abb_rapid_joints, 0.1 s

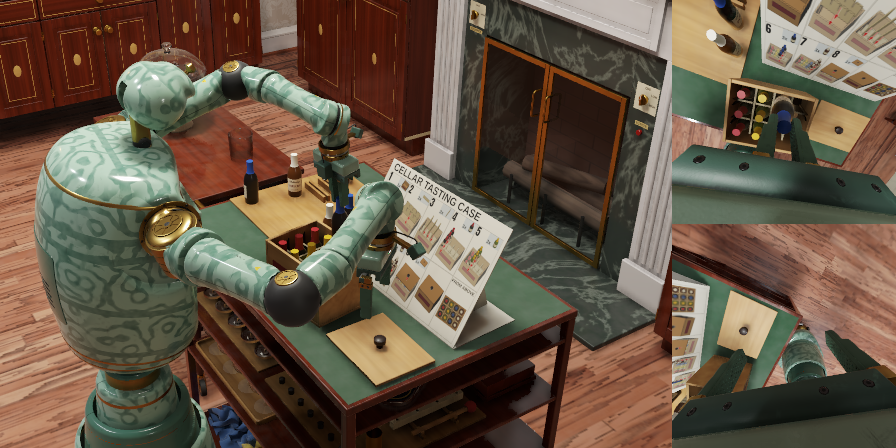R joints 121 75 -101 113 -122 120 -137, 420 -383 1039, 0 0 -100, -72 -70 0, 110. L joints 119 5 -102 78 135 -101 116, 522 -18 1047, 12 3 -99, 23 -97 0, 18. Torso joints 292. Base. Camera -286 -1653 2072, 38 77 -51, 90 -44 0
T_ROB_R: MoveAbsJ [121.1,75.4,-100.7,113.4,-121.6,120.4,-137.1], vmax, fine, tool0;
T_ROB_R: g_MoveTo 110.0;
T_ROB_L: MoveAbsJ [118.7,4.6,-101.7,78.2,135.4,-101.3,116.2], vmax, fine, tool0;
T_ROB_L: g_MoveTo 18.4;
Set_torso [292.4];
Set_base [0.0,0.0,0.0];

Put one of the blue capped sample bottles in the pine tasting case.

T_ROB_L: MoveAbsJ [116.6,4.8,-102.5,79.3,132.5,-99.2,116.2], vmax, fine, tool0;
T_ROB_L: g_MoveTo 0.4;
